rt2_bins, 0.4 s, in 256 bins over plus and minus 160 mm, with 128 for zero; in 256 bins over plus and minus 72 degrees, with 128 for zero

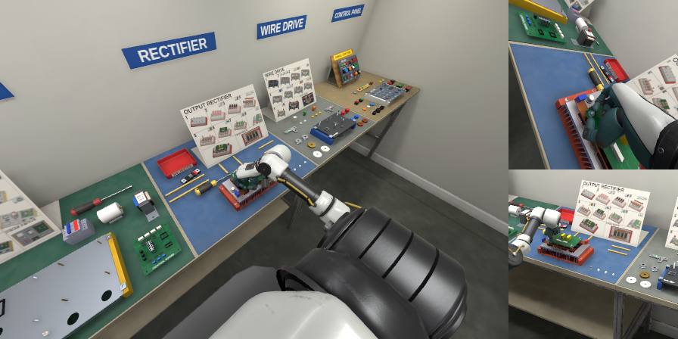R 427 -312 80, 5 5 -100, 80 60 7, 9, tips 19 28 106, 18 60 107, 7 45 63, -10 42 56, -22 42 51. Base. Head -39 48. Camera 50 -56 698, 52 -42 -75, -63 -77 0

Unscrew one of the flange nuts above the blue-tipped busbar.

0 127 127 128 128 128 61 238 127 131 128 128 129 128 127 127 136 128 126 134 127 127 132 128 128 128 128 128
